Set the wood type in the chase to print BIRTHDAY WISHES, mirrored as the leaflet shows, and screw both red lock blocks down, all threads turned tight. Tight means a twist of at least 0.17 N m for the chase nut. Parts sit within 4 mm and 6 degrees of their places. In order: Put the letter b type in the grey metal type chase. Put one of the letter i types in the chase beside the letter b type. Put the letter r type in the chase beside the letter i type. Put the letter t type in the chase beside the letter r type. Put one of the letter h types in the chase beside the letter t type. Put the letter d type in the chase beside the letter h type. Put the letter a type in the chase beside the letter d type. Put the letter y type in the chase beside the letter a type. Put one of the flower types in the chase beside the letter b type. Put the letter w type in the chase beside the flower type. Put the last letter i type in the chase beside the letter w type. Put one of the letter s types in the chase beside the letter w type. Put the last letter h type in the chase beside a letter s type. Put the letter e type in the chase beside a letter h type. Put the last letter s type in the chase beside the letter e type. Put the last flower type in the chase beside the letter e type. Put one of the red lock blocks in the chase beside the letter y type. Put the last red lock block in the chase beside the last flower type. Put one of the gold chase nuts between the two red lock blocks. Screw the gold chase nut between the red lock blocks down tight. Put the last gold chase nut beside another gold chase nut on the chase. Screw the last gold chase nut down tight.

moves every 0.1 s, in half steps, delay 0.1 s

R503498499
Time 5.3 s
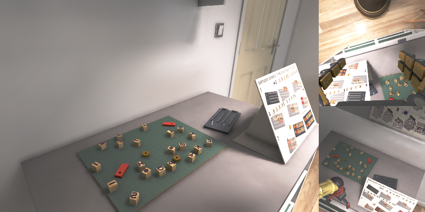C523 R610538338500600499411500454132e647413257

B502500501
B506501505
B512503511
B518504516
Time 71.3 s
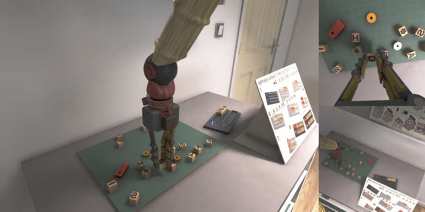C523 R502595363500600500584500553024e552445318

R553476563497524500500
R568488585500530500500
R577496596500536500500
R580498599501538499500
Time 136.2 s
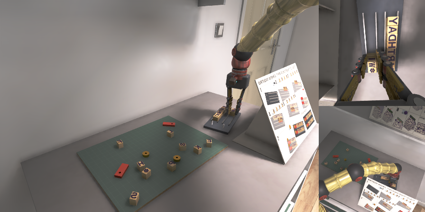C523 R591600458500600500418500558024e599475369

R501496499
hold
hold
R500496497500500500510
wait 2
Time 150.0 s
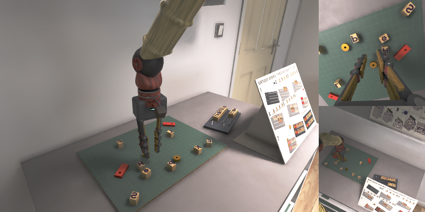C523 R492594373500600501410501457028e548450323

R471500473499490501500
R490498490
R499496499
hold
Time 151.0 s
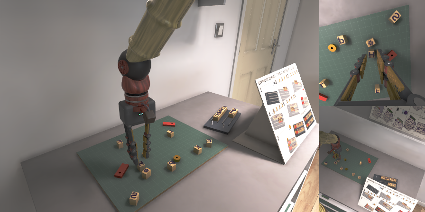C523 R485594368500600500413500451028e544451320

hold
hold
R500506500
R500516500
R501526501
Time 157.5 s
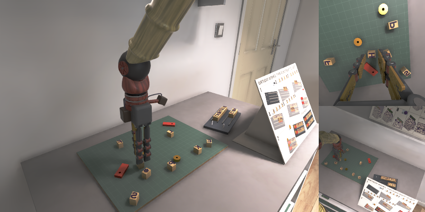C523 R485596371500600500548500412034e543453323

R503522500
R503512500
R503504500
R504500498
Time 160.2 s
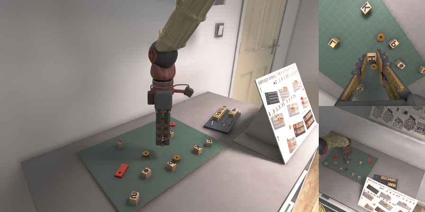C523 R503591386499600500501500400024e554449329

R600498577501576499500
R600498577501574499500
R600496577501574499500
R600496577501576499500
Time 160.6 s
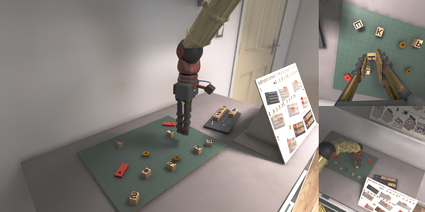C523 R524591403499600500447499415024e565449338

R599496576501576499500
R599496576501574499500
R599496576501574499500
R597496575501576499500
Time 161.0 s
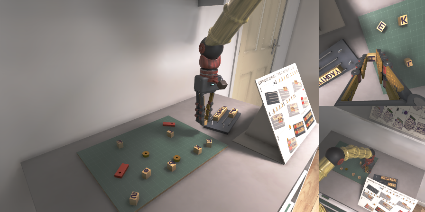C523 R549591422499600500407499464024e576452347

R597498575501576499500
R597498575501574499500
R596500573501574499500
R587502568501568499500
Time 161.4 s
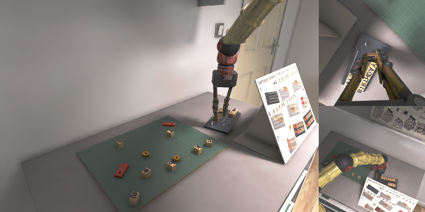C523 R567591437500600499401500513024e587458356

R576506557501558499500
R554506539504540498500
R532504522504524498500
R512498508503512500500
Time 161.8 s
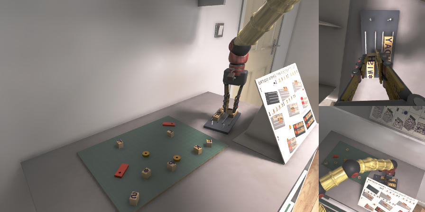C523 R584593450500600499415500553024e595465363

hold
hold
hold
hold
R498496496
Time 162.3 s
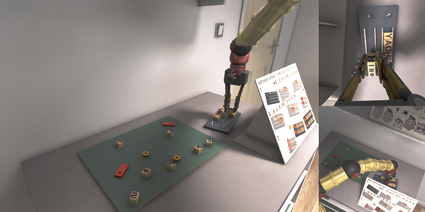C523 R585594451500600500418500558024e596466363

hold
hold
hold
R500506494
R500514494500498500500
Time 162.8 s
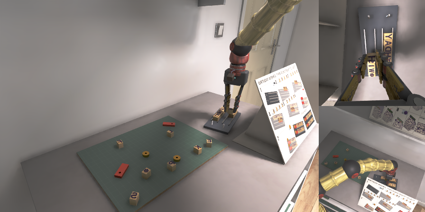C523 R585594451500600500418500558024e596466363

R501518496
R501514499
R501508496
R503502494
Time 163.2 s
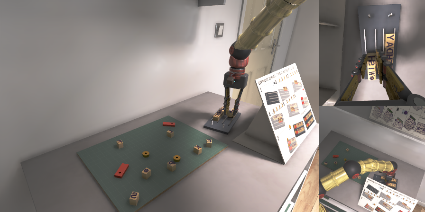C523 R585597451500600500418500557024e596469365

R503502494
R503506497
R501508499
R500506500
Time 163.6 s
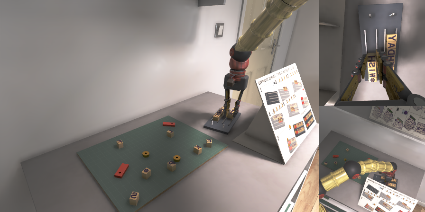C523 R585599450500600500418500557024e596469365

R501502499
R503498500
hold
hold
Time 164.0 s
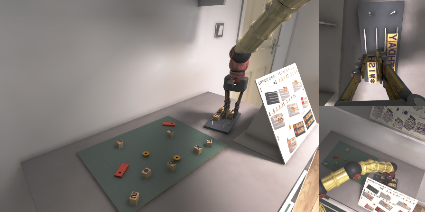C523 R586601451500600500418500557024e596470365

hold
R500496497500500500510
hold
hold
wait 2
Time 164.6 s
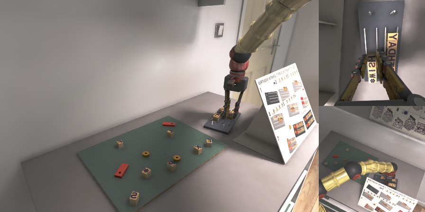C523 R586601451500600500418500557024e596471366

R500496497
hold
hold
R500488497
R500480497
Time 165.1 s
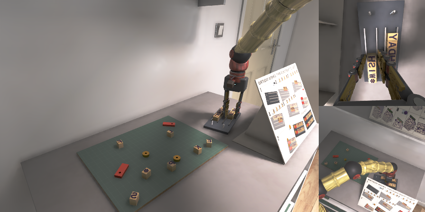C523 R586601451500600500418500557034e596471366

R498472496501502499500
R495468487500506500500
R481470471500516500500
R466476449500530500500
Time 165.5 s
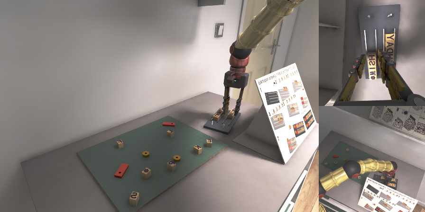C523 R585596450500600500420500560034e596467364

R446486423500546500500
R430492405500556500500
R424496394500562500500
R424496391499566501500
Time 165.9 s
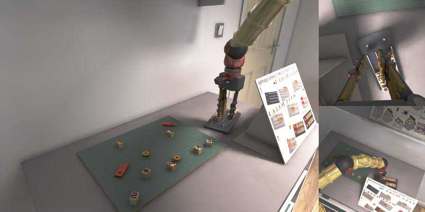C523 R572594433500600501446500584034e590457355

R424496391499568501500
R423498392499566501500
R429498401499560501500
R440500414499552501500
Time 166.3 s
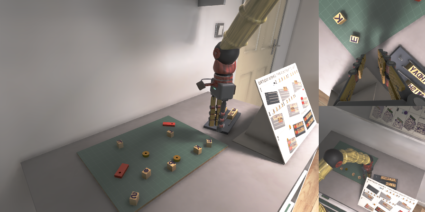C523 R555594410501600501493499600034e581448343

R460500441499538501500
R476498464499522501500
R488498483499510501500
hold
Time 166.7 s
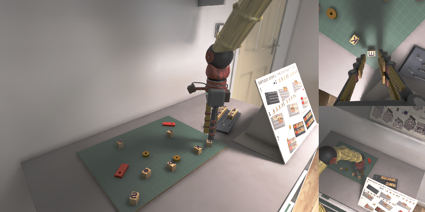C523 R548594399501600501516499599034e576445337

hold
hold
hold
hold
R501506499
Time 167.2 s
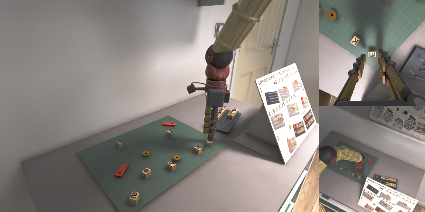C523 R547594398500600500517500598034e576445337

R500516500500502500500
R500526500
R499526499
R500522497
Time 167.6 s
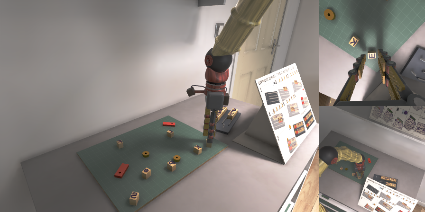C523 R547598399500600500518500598034e575447339

R500512497
R501504496
hold
R500498497500500500487
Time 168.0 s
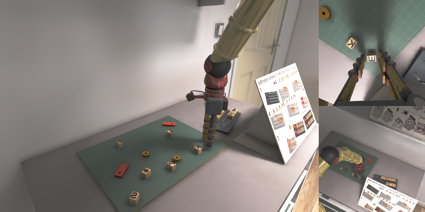C523 R547602399500600500518500598034e574450340

hold
hold
hold
hold
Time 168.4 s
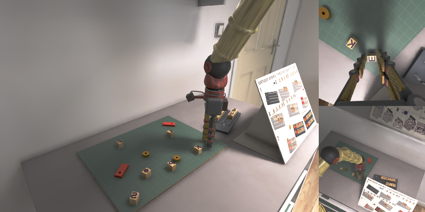C523 R547602399500600500518500598028e574450340

hold
hold
R501496499500500500496
hold
hold
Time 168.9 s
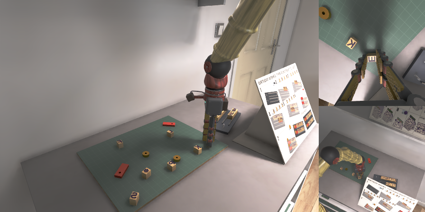C523 R547602399500600500518500598024e574450340

Re493498507
hold
R500496497
hold
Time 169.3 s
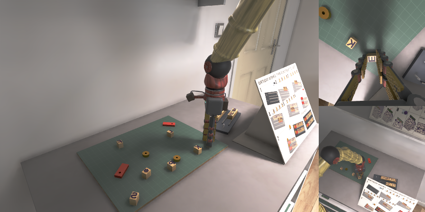C523 R547602399500600500518500598024e574449341

hold
R500488497
R500476497
R501464499
R504456504500496500500
R512458522500484500500
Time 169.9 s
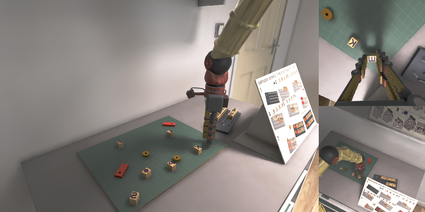C523 R547598399500600500518500598024e575447339

R520462546500472500500
R529476574500458500500
R541488596500444500500
R556496604500436500500
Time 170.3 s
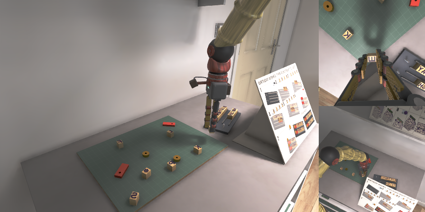C523 R551591409500600500498500600024e579446341

R566498605501432499500
R577498596503430500500
R584498586503432500500
R583500572503438500500
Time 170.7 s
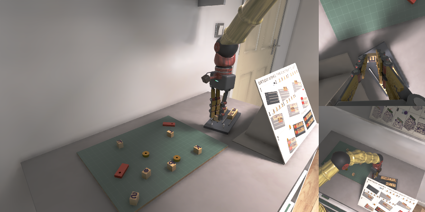C523 R563591429500600499456501590024e586455353

R574504561503448497500
R552508541503462497500
R530506523501476499500
R514500508
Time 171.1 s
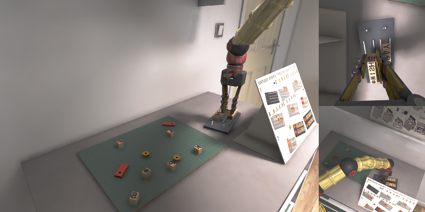C523 R580593445500600499421500561024e594462361

hold
R500496497
hold
R500498497
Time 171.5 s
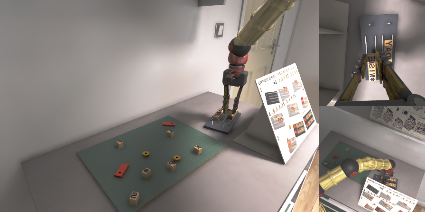C523 R582593447500600500418500558024e594463361

R500506497
R498516496500498500500
R498520496
R500514497
